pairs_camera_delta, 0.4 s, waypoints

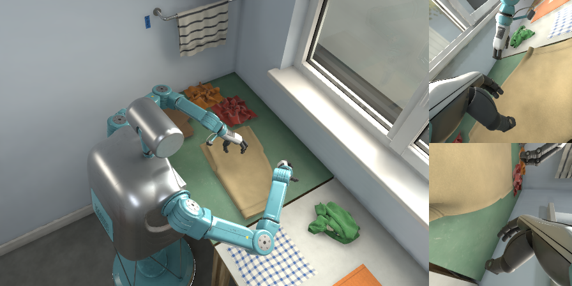R 361 141 1601, 68 33 66, -30 -69 66, 57, tips 15 11 125, 21 83 125, 4 83 125. L 96 38 1659, 7 62 78, -100 0 8, 57, tips 15 -11 124, 21 -83 125, 4 -83 125. Base. Camera 2218, 3 -62 -78

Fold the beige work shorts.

R: position x=-39 y=+51 z=-23 rotation rx=-4.2 ry=-19.1 rz=+17.1 grip=+1 thumb thumb_x=+0 thumb_y=+1 thumb_z=+0 index index_x=+0 index_y=+0 index_z=+0 middle middle_x=+0 middle_y=+1 middle_z=+0 | L: position x=+0 y=+0 z=+0 grip=-1 thumb thumb_x=+0 thumb_y=+0 thumb_z=+0 index index_x=+0 index_y=+0 index_z=+0 middle middle_x=+0 middle_y=+0 middle_z=+0 | base forward=+0 left=+0 turn_left=+0.0
